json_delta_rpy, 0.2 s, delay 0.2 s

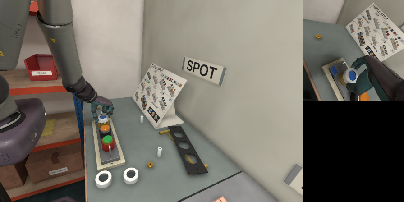R 365 155 84, 0 0 -100, 88 47 0, 45, tips 15 17 124, 24 76 125, 7 77 125, -10 42 56, -22 42 51. Base. Camera 320 -479 472, 40 81 -43, 91 -40 7

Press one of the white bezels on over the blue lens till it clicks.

{"arm": {"position": {"x": -0.3, "y": -0.9, "z": -2.0}, "grip": 0.31}}
